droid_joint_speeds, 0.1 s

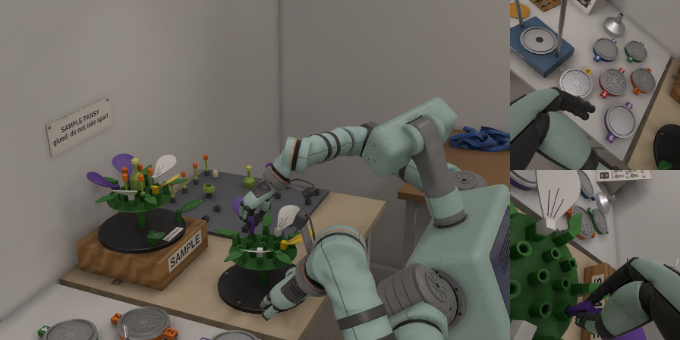R joints 112 56 -65 107 96 -81 43, 599 -30 908, 27 -15 -95, 56 83 3, 2, tips 13 27 104, 14 48 105, 5 37 58. L joints 159 147 -77 134 -99 123 -108, 329 353 1038, 36 -80 -48, -52 -60 62, 81, tips 13 10 103, 18 -89 104, 3 -89 105. Torso joints 75. Base. Camera -77 1222 1680, 43 -81 -41, -89 -46 -3

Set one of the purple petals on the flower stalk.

[-0.09, 0.00, -0.02, 0.05, -0.12, 0.05, 0.03, 1.00, 0.000, 0.000, 0.000, 0.000, 0.000, 0.000, 0.000, 0.000, 0.000, 0.00, 0.00, 0.00, 0.00, 0.00, 0.00, 0.00, 0.00, 0.000, 0.000, 0.000, 0.000, 0.000, 0.000, 0.000, 0.000, 0.000, 0.000, 0.000, 0.000, 0.00]
